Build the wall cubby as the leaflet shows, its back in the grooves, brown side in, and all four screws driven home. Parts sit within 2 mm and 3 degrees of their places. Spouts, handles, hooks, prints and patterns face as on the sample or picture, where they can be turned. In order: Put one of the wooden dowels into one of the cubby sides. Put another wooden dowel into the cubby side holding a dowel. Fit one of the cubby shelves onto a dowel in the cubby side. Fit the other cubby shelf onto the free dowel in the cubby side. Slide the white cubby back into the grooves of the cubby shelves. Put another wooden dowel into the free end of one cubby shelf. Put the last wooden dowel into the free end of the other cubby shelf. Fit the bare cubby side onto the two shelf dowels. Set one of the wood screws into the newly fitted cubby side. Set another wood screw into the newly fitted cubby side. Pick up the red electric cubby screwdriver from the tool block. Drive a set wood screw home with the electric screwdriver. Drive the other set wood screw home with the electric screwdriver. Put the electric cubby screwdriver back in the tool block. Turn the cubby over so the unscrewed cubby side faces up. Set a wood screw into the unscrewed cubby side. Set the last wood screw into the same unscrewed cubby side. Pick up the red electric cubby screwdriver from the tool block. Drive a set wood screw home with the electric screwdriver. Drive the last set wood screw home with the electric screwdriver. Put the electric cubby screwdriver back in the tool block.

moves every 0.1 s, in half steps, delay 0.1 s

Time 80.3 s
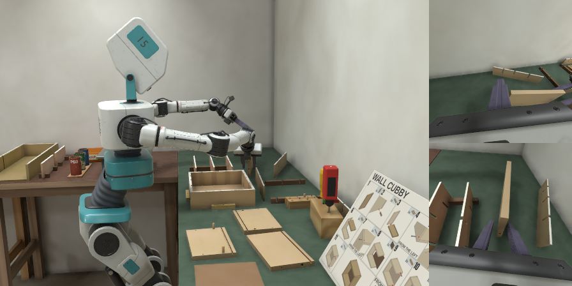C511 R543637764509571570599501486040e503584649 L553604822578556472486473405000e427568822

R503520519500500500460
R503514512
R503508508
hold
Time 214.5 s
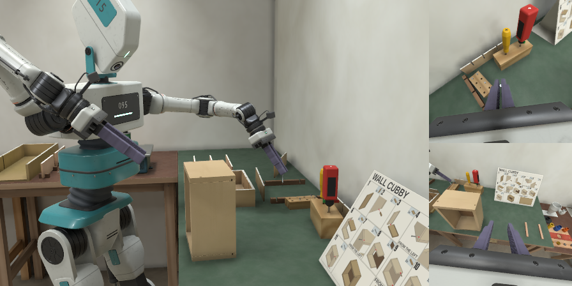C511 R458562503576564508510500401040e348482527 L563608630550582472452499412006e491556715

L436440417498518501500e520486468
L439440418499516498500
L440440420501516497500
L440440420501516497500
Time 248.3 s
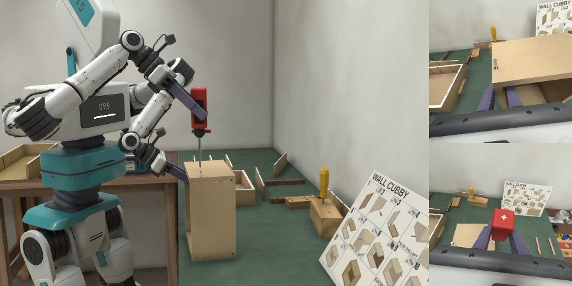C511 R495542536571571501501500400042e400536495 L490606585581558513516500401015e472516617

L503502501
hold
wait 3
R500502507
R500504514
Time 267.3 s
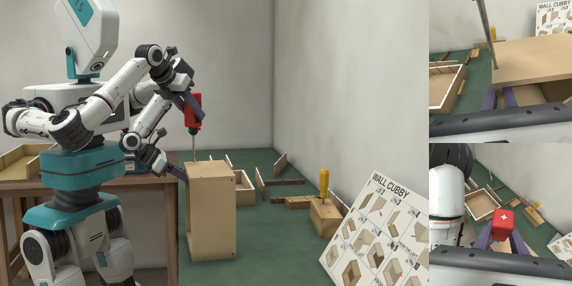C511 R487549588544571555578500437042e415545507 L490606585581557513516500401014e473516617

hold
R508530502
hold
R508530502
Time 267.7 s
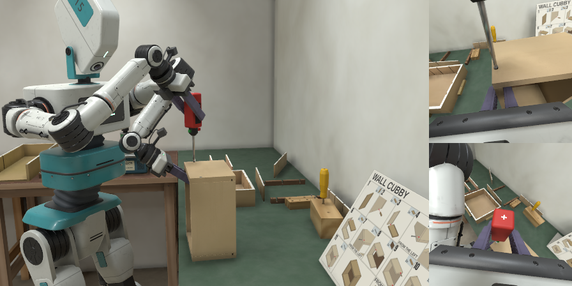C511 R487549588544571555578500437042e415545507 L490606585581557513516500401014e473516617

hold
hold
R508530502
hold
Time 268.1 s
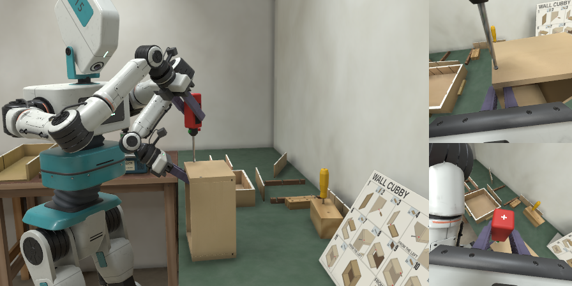C511 R487549588544571555578500437042e415545507 L490606585581557513516500401014e473516617

R510530501
hold
R508530502
R508530502
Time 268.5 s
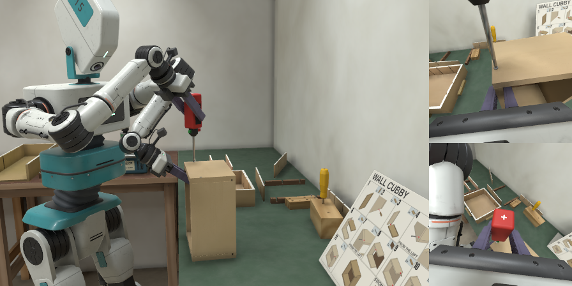C511 R487550588544571555578500437042e415545507 L490606585581557513516500401014e473516617

hold
hold
R508530502
hold
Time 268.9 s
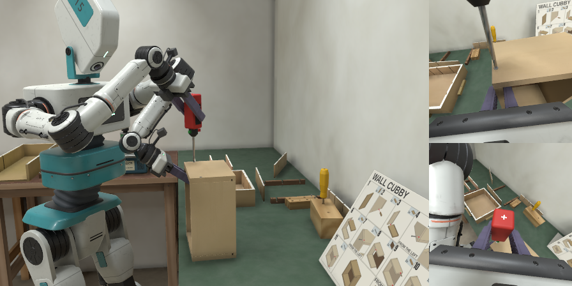C511 R487550588544571555578500437042e415545507 L490606585581557513516500401014e473516617

R508530502
hold
R510530501
hold
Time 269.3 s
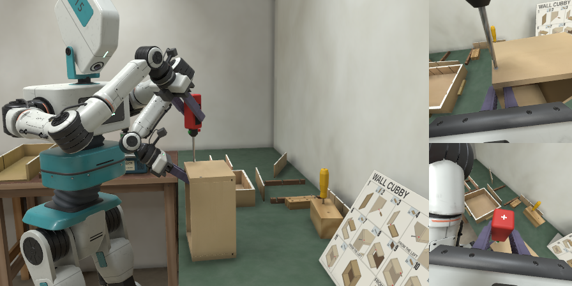C511 R487550588544571555578500438042e415546507 L490606585581557513516500401014e473516617

hold
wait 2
R508532502
hold
hold
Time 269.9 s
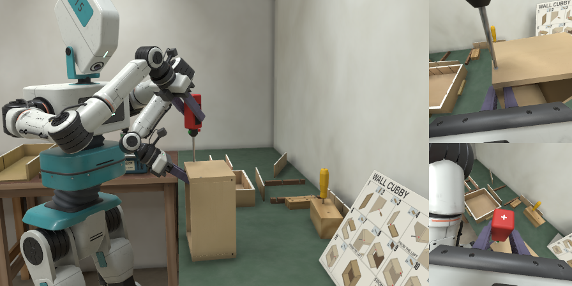C511 R487550588544571555578500438042e415546507 L490606585581557513516500401014e473516617

hold
hold
R510532501
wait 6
R507520500
R504506500
R503486501
R501466502
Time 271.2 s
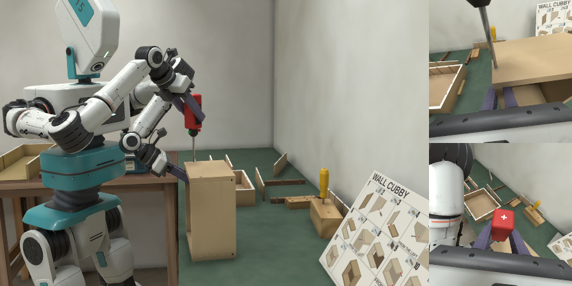C511 R487550587544571555577501437042e415546506 L490606585581557513516500401014e472516617

R498458501
R499468498
R502482499
hold
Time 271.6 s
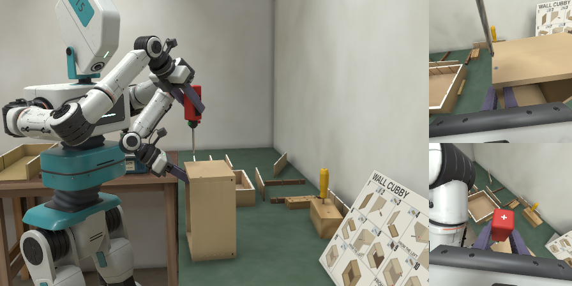C511 R487543588545571555577501436042e416541508 L490606585581557513516500401014e472516617

hold
hold
R499500498
hold
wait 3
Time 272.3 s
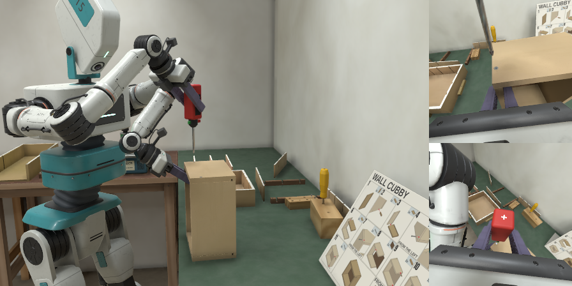C511 R487542588545571555577500436042e416541508 L490606585581557513516500401014e472516617

hold
hold
hold
hold
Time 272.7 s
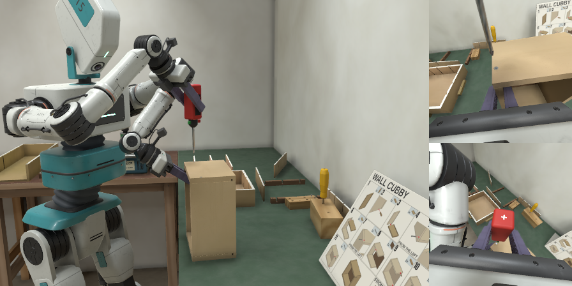C511 R487542588545571555577500436042e416541508 L490606585581557513516500401014e472516617

L502502499500500500525
hold
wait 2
L503502501
hold
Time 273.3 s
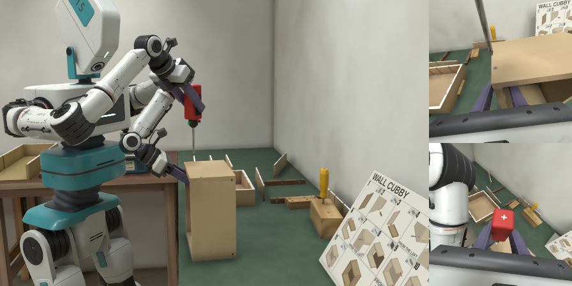C511 R487543587545571555577501436042e416541508 L490606585581558513516500401039e472516617

hold
L498500501
L496498500
L485490498
L473480495
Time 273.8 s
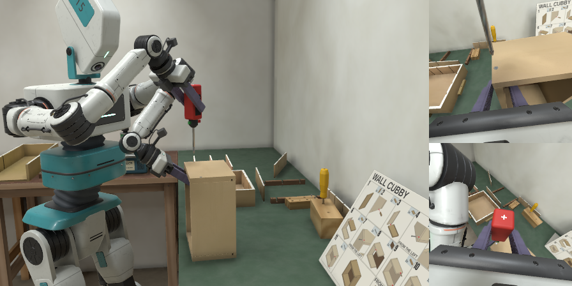C511 R487542588545571555577501436042e416541508 L489605585581558513516500401039e472516617

L458470493
L446464494
L438460496501502502500
L437460502503504505500
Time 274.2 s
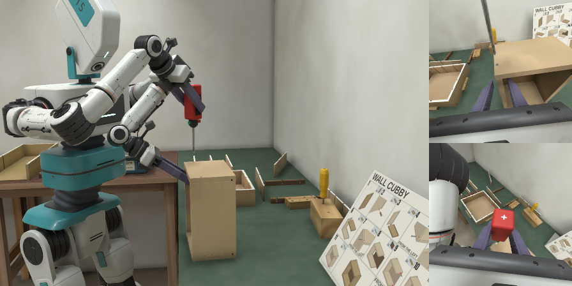C511 R487543588545571555577501436042e416541508 L479599584581558513515500401039e469513615

L444466516506506513500e494470513
L458474531507512522500e500452538
L476480548508518528500e523446570
L497482559508522531500e551460603
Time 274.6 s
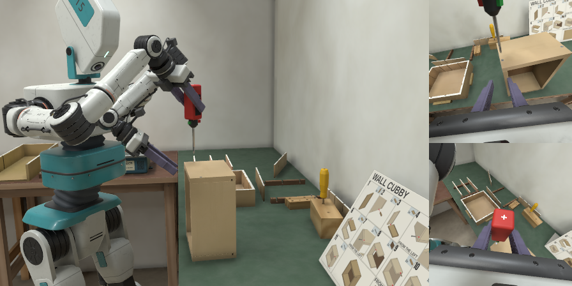C511 R487543587545571555577501436042e416541508 L468592588574567509507505400039e467505618

L520476561505524530500
L539470558502526529500
L553462550501526523500
L561458540496528517500e543532676
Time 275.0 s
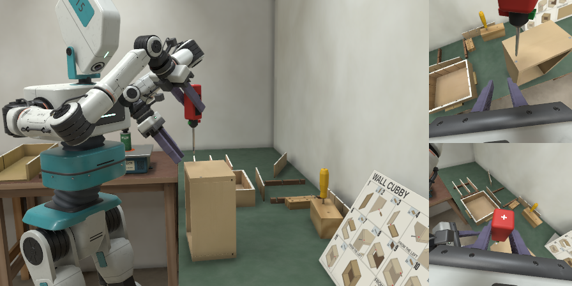C511 R487542588545571555577500436042e416541508 L474586601558582498486507401039e480499648

L566458529496528512500e527546665
L573460522495530508500
L577462513495532503500
L575468507496534500500
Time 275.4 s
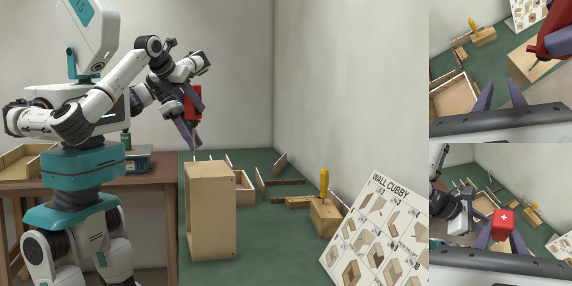C511 R487543588545571555577501436042e416541508 L487578607549586484467502406039e485508684

L577478498495536496500
L577486491496536493500
L569498489497534492500
L558504487497530492500
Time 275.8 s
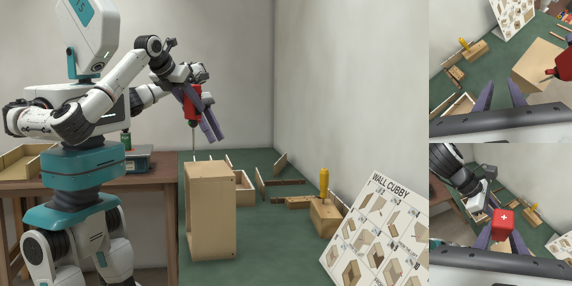C511 R487542588545571555577500436042e416541508 L505572607543584467440499420039e483520703

L539506487497520495500e495512515
L523506492498512497500e497504507
L510502496
L502502499499502498500
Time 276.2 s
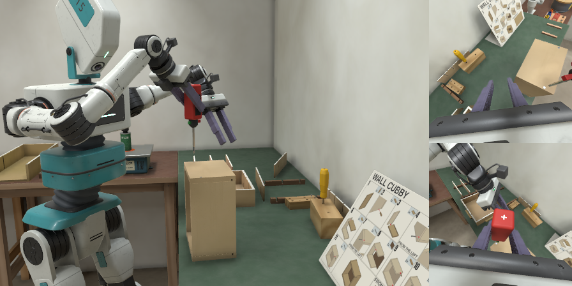C511 R487542588545571555577500436042e416541508 L513574605540582460430500429039e482524706

hold
hold
B500500501
B501500508
B502500518
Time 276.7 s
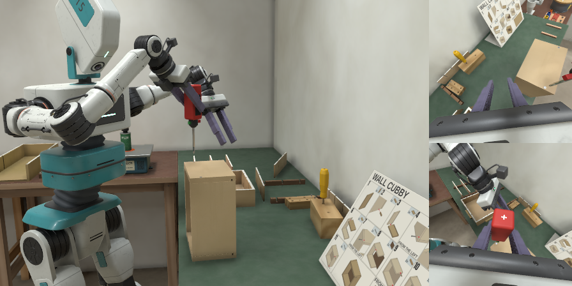C511 R487543588545571555577501436042e416541508 L513574605541582460430500429039e482524707

B503500530
L501500502 B505500541
R499498503 B506500550
L501500502 B507500558
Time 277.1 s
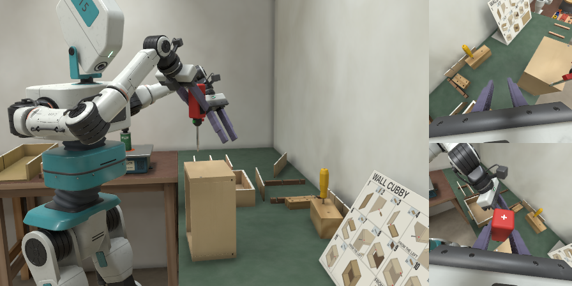C511 R490543594541571558581501442042e426541511 L515574613543582462435500424039e475524715

L499500503 B507501565
R499498503 B508501571
L499500503 B509501575
B509500577
